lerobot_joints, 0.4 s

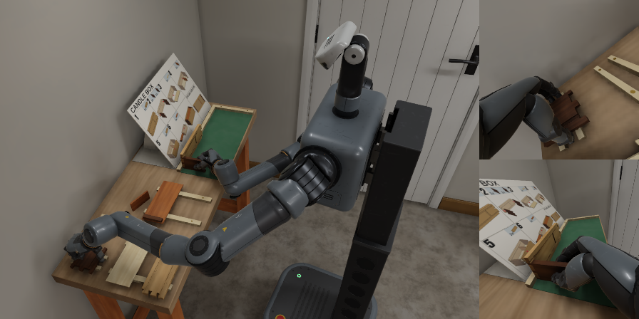R joints 19 6 -55 82 -41 -93 156, 575 -37 38, 76 10 -64, 15 -99 2, 6, tips 16 35 123, 24 58 124, 6 58 124, -14 43 56. L joints 38 58 -46 67 53 -41 30, 694 462 29, 2 0 -100, -99 -16 -2, 71, tips 16 -2 124, 27 -89 125, 6 -89 125, -13 -40 60. Torso joints 721. Base. Camera -102 900 1162, 33 -64 -70, -90 -44 -3
{"right_j1.pos": 19.4, "right_j2.pos": 6.0, "right_j3.pos": -54.6, "right_j4.pos": 82.3, "right_j5.pos": -40.7, "right_j6.pos": -92.5, "right_j7.pos": 156.0, "right_grip.pos": 6, "right_thumb_x.pos": 16.4, "right_thumb_y.pos": 35.5, "right_thumb_z.pos": 123.5, "right_index_x.pos": 24.5, "right_index_y.pos": 57.7, "right_index_z.pos": 124.5, "right_middle_x.pos": 5.6, "right_middle_y.pos": 57.6, "right_middle_z.pos": 124.2, "right_ring_x.pos": -13.6, "right_ring_y.pos": 43.0, "right_ring_z.pos": 56.2, "left_j1.pos": 37.8, "left_j2.pos": 58.1, "left_j3.pos": -46.0, "left_j4.pos": 67.0, "left_j5.pos": 52.9, "left_j6.pos": -40.7, "left_j7.pos": 30.2, "left_grip.pos": 74, "left_thumb_x.pos": 16.3, "left_thumb_y.pos": -2.0, "left_thumb_z.pos": 124.0, "left_index_x.pos": 27.4, "left_index_y.pos": -88.8, "left_index_z.pos": 124.7, "left_middle_x.pos": 5.6, "left_middle_y.pos": -89.4, "left_middle_z.pos": 124.5, "left_ring_x.pos": -13.2, "left_ring_y.pos": -40.2, "left_ring_z.pos": 59.7, "t1.pos": 721.2, "forward.pos": 0.0, "left.pos": 0.0, "turn_left.pos": 0.0}

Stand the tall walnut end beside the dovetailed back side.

{"right_j1.pos": 19.4, "right_j2.pos": 6.0, "right_j3.pos": -54.6, "right_j4.pos": 82.4, "right_j5.pos": -40.7, "right_j6.pos": -92.5, "right_j7.pos": 156.0, "right_grip.pos": 11, "right_thumb_x.pos": 16.1, "right_thumb_y.pos": 32.9, "right_thumb_z.pos": 123.9, "right_index_x.pos": 24.5, "right_index_y.pos": 60.0, "right_index_z.pos": 124.6, "right_middle_x.pos": 5.6, "right_middle_y.pos": 59.8, "right_middle_z.pos": 124.3, "right_ring_x.pos": -13.5, "right_ring_y.pos": 43.1, "right_ring_z.pos": 56.1, "left_j1.pos": 37.4, "left_j2.pos": 63.6, "left_j3.pos": -42.9, "left_j4.pos": 76.3, "left_j5.pos": 54.0, "left_j6.pos": -45.5, "left_j7.pos": 31.7, "left_grip.pos": 58, "left_thumb_x.pos": 17.6, "left_thumb_y.pos": -22.7, "left_thumb_z.pos": 124.0, "left_index_x.pos": 26.5, "left_index_y.pos": -76.3, "left_index_z.pos": 124.7, "left_middle_x.pos": 5.6, "left_middle_y.pos": -78.0, "left_middle_z.pos": 123.5, "left_ring_x.pos": -13.2, "left_ring_y.pos": -41.2, "left_ring_z.pos": 57.4, "t1.pos": 721.2, "forward.pos": 0.0, "left.pos": 0.0, "turn_left.pos": 0.0}
